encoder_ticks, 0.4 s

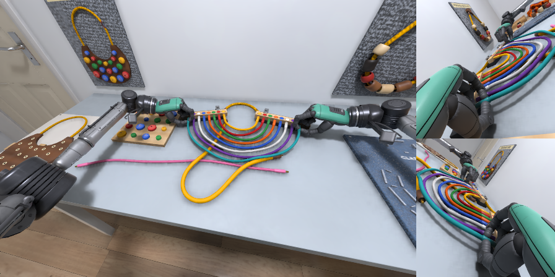R joints 79 45 -60 57 140 -69 -84, 657 -204 19, 12 55 -83, 24 79 56, 0, tips 17 38 106, 19 56 109, 6 45 63, -10 43 56, -22 41 51. L joints 71 39 -43 57 124 -71 -78, 662 184 19, 12 -55 -83, -25 79 -56, 0, tips 18 -38 106, 19 -55 109, 6 -45 63, -10 -43 56, -22 -42 51. Torso joints 123. Base. Head 10 27. Camera 216 16 377, 70 16 -69, 17 -98 -5
2944,2563,1365,2696,3639,1268,1094,0,17,38,106,19,56,109,6,45,63,-10,43,56,-22,41,51,2858,2491,1563,2701,3463,1237,1165,0,18,-38,106,19,-55,109,6,-45,63,-10,-43,56,-22,-42,51,123,0,0,2048,2164,2357

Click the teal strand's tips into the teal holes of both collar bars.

2938,2563,1370,2695,3634,1287,1079,0,21,62,89,24,32,89,6,45,63,-10,43,56,-21,41,51,2852,2490,1570,2697,3458,1257,1147,0,21,-62,88,24,-32,89,6,-44,63,-10,-44,55,-21,-41,51,123,0,0,2048,2165,2357
